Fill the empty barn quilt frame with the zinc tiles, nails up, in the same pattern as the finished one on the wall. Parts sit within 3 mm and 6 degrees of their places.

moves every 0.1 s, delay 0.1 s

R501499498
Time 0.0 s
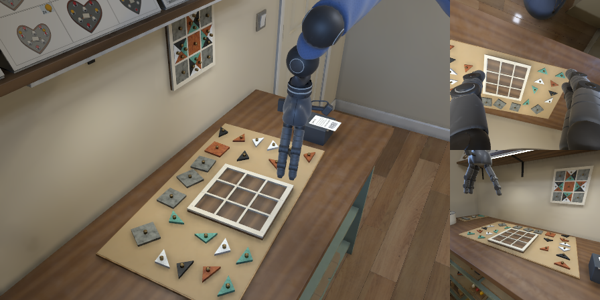C535 R547661479500600500471499404152t500408677i515590678m485590678e628544547

R501499498
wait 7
R501500499t500501500i500499500m500499500
R501509499t500509500i500491500m500491500
R501521498t500512500i500488500m500488500
R501533498t500511500i500489500m500489500
R500541499t500509499i500490499m500490499e486522504
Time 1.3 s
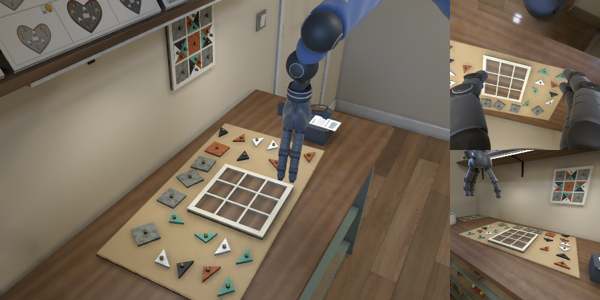C535 R547666479500600500471499404143t500416677i515582679m485582679e626546547

R501544499t500507500i500489500m500489500e485523503
R501541498t500506500i500489500m500489500e486523504
R501533498t500506500i500489500m500489500
R501524499t500507500i500489500m500489500
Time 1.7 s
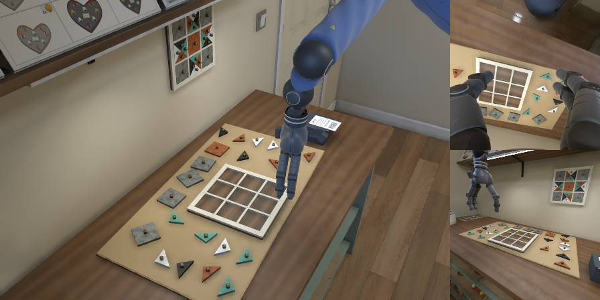C535 R547684479500600500471500404120t500426677i515569678m485569678e619555548

R501512499t500507500i500489500m500489500
Rt500508500i500489500m500489500
R501498498t500508500i500489500m500489500
Rt500509500i500488497m500488497
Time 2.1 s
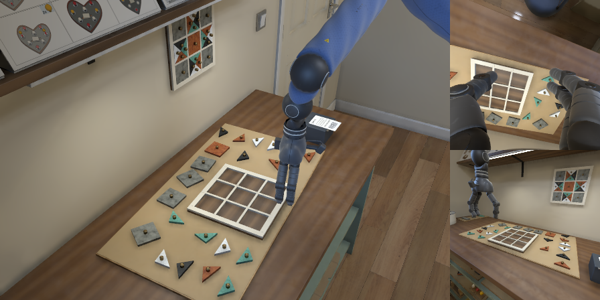C535 R547691479500600500471500404099t500434677i515556678m485556678e617559549

Rt500509500i500488492m500488492
Rt500509499i500488486m500488486
R501498498t500509500i500488485m500488485
Rt500511494i500489489m500489489
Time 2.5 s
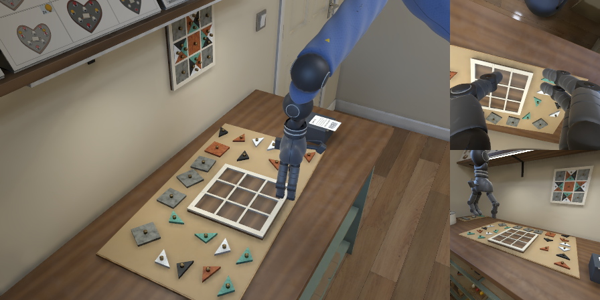C535 R547691479500600500471499404073t500445677i515540671m485540671e617559549

Rt500512489i500490495m500490495
R501498498t500512485i500491498m500491498
Rt500512487i500495500m500495500
Rt500510492i500495500m500495500
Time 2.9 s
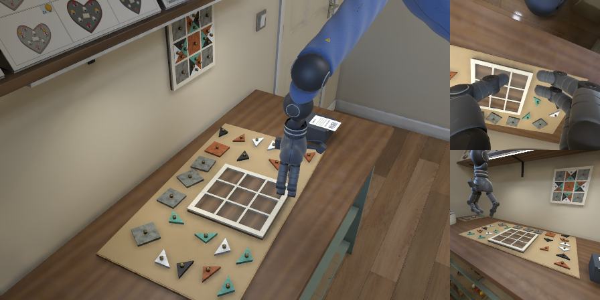C535 R547691479500600500471499404045t500460667i515528660m485528660e617559549

Rt500508496i500495500m500495500
Rt500506499 B503499500
Rt500505500 B510497500
Rt500507500 B520493500
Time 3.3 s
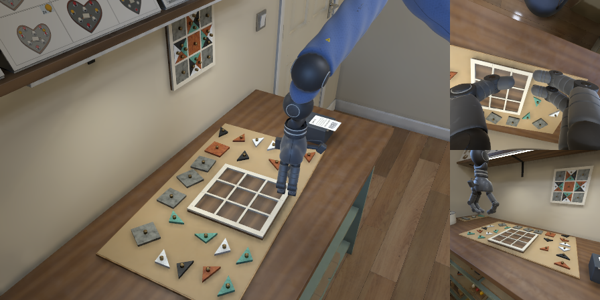C535 R547691479500600500471499404029t500471658i515522660m485522660e617559550

Rt500505500 B530490500
Rt500501500 B538488500
Rt500500499i500498499m500498499 B541487500
Rt500502500i500499500m500499500 B541486500
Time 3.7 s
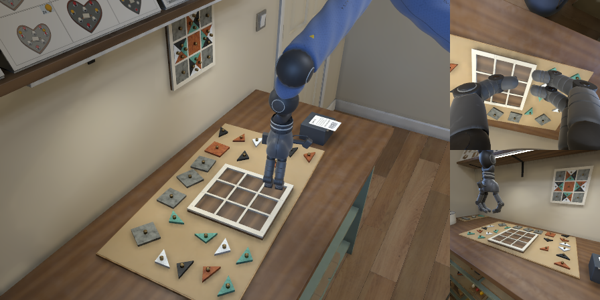C535 R536691486500600500471499404022t500476658i515521660m485521660e607559557

R503496497501500500500t500502499 B538487500
Rt500504499i500497499m500497499 B531490500
Rt500501500i500501500m500501500 B522493500
Rt500500501 B511497500
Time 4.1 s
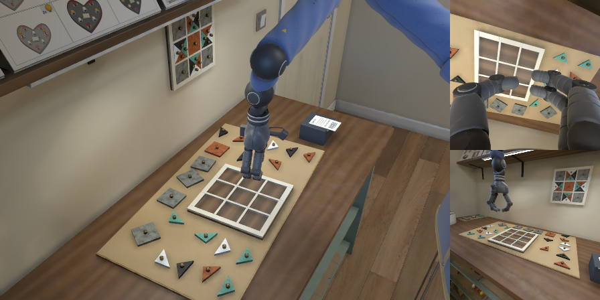C535 R523691496500600500471500404019t500478658i515520660m485520660e593559566

R502498497
hold
hold
hold
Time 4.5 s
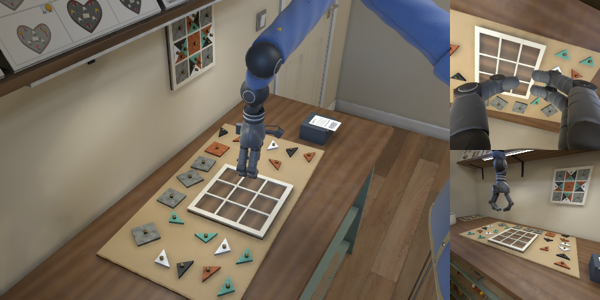C535 R521690497500600500471500404020t500478658i515521660m485521660e591558567

R492509496
R485518490500499500500
R478527485
R473532482500499500500e466520482
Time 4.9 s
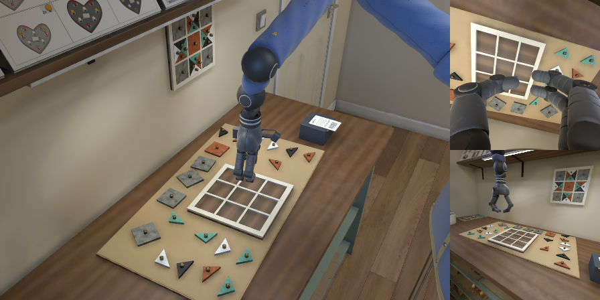C535 R518695495500600500472500404020t500478659i515521660m485521660e586561565

R471535481
R470536480500498501500
R470536481
R470534481e468526477
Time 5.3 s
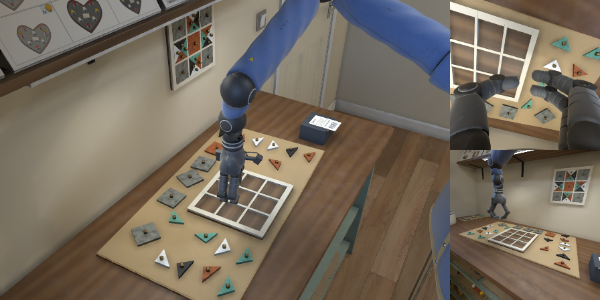C535 R505710488501600500473500404020t500478659i515521660m485521660e571570556

R470533481500499501500e470524476
R470532481e471525475
R472528482500499501500
R475522485500498502500
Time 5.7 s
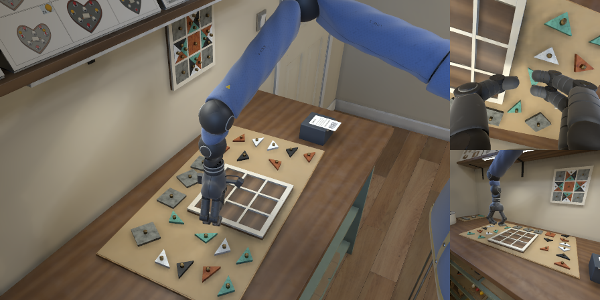C535 R492725480502600500475500403020t500478659i515521660m485521660e557580545

R482514490
R489508493
R496505496
R499505498
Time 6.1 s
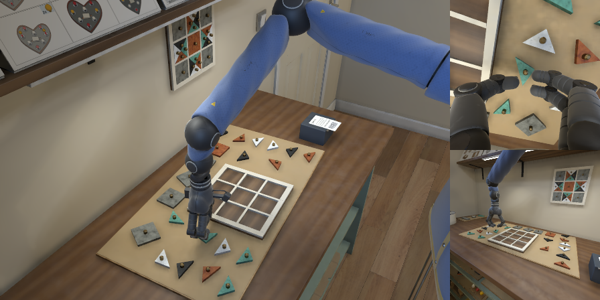C535 R484732475501600500477500403020t500478659i515521660m485521660e551587539

R500504499
R501502499
R501501499
hold
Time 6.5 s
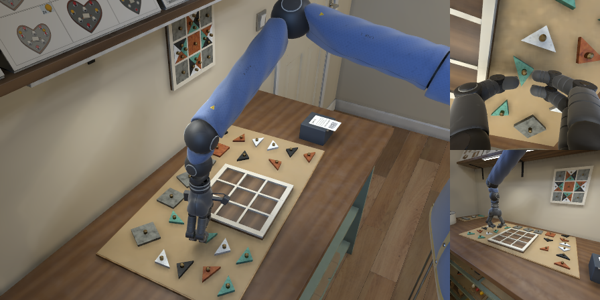C535 R483734475500600500477500403020t500478659i515521660m485521660e550588538

hold
hold
hold
R502508499t500505500i500496500m500496500
R502517500
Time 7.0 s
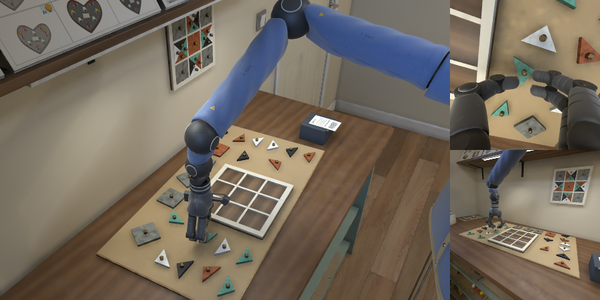C535 R483735475500600500477500403020t500478659i515521660m485521660e550589539

R502516500t500505500i500495500m500495500e495513496
R500507499t500503500i500495500m500495500
R500501498500499500500t500503500i500496500m500496500
Ri500496500m500495500
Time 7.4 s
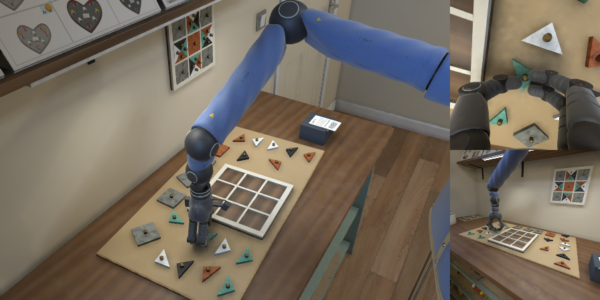C535 R484741476500600500477500403009t500484658i515515659m485515660e549592538

R501501499t500503500i500496500m500501500
Rt500498500i500496500m500501500
Rt500500499i500499500m500498499
Rt500503498i500498499m500495498
Rt500507497i500496498m500493497
R501500499
R501497499i500495498m500493497
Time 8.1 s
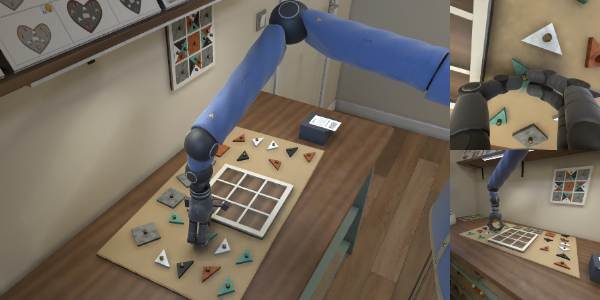C535 R484741475500600500477500403006t500485658i515512659m485514660e549592538

R501493499t500507497
R500486499
R502481500500501500500t500507497i500493497m500496499
R508479508500505501500
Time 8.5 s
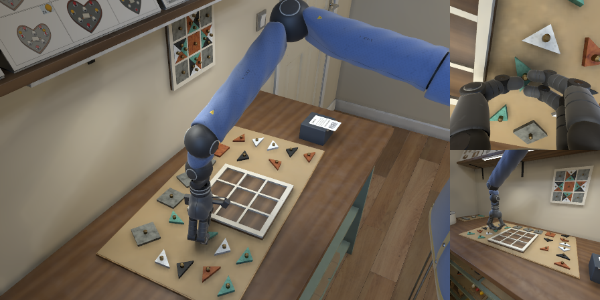C535 R484737476500600500477500403002t500486658i515513660m485507657e550591538

R515481518500510502500e518490522
R521486529499514502500t500507496i500491496m500498500e526494532
R526492536499515502500e532501539
R529497540499516502500e536503541
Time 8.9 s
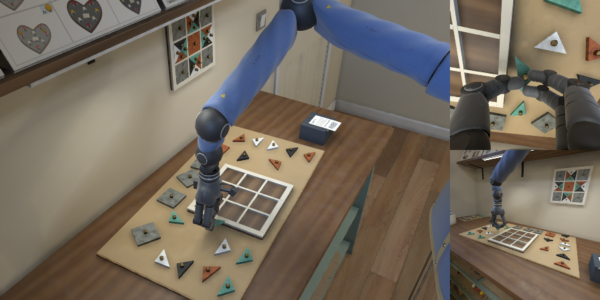C535 R490731485497600499462498407000t500487658i515514660m485505657e558586547

R529499539499516502500e537503539
R527499536499516502500t500508496i500489496
R524499531498515501500e537515536
R518501523498514501500e532523531
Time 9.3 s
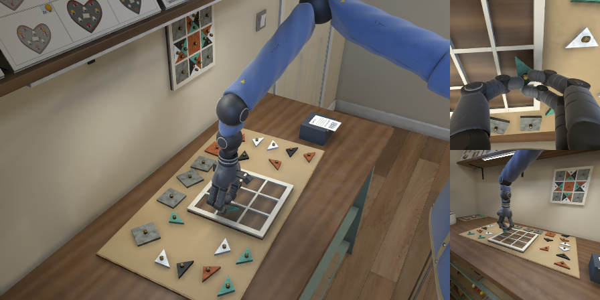C535 R502731502494600498442495419000t500487659i515513661m485505657e574587564

R512504515499512501500e521523521
R506506506e508516509
R502507500500502500500e501508502
R500506498
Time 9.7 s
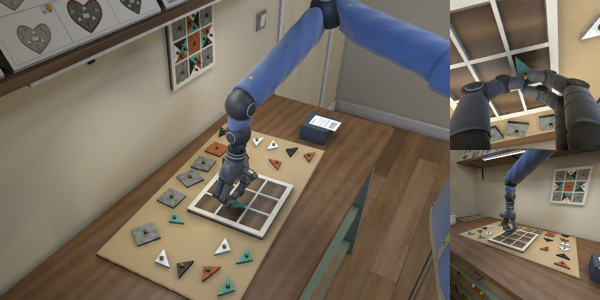C535 R506733508492600497431493428000t500487659i515513661m485505657e583594574

R500503498
hold
hold
hold
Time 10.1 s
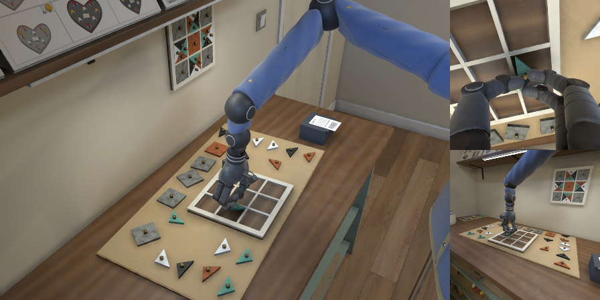C535 R506735508492600497431493428000t500487659i515513661m485505657e583595574

hold
hold
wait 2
R501498499502494501500
R500497500503488501500
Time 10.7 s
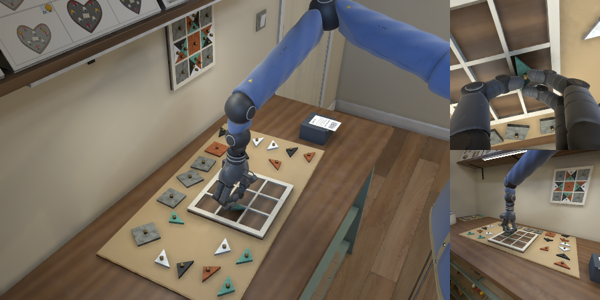C535 R506735508492600497432493427000t500487659i515513661m485505657e583595574

R500498500502491501500
R501500499i500489494m500499500
R502502499
R501502499
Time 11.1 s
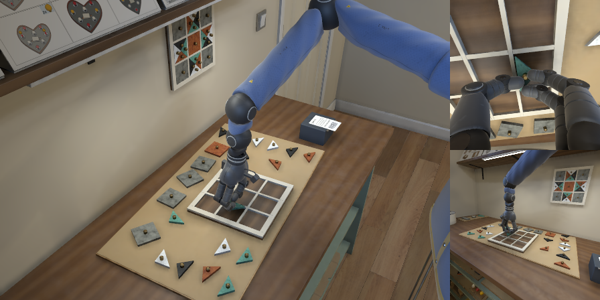C535 R506735508491600499440494420000t500487659i515513661m485504657e582594573

R502501500
R504501500
R503501499501500498500
R501502499501500496500
